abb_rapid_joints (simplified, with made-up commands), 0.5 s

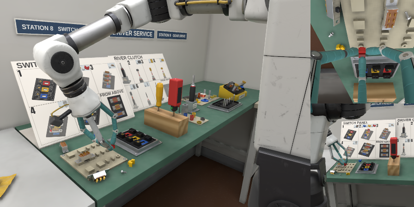R joints 96 11 -118 86 -86 90 -67, 456 -65 63, -8 -44 -89, 77 -59 23, 13, tips 0 -15 200, 12 7 200, -9 5 199. Torso joints 375. Camera 32 340 377, 52 -80 -30, -83 -55 4
MoveAbsJ [96.5,11.1,-117.9,86.4,-86.5,90.2,-66.7], v10, fine, tool0;
g_MoveTo 12.8;
Set_thumb [0.0,-14.5,199.6];
Set_index [12.2,6.9,199.7];
Set_middle [-8.5,5.1,198.6];
Set_torso [375.4];

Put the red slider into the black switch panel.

MoveAbsJ [100.1,24.3,-120.4,88.7,-90.5,89.1,-79.0], v300, fine, tool0;
g_MoveTo 11.9;
Set_thumb [0.0,-12.8,199.1];
Set_index [11.4,5.3,199.2];
Set_middle [-9.9,5.4,199.0];
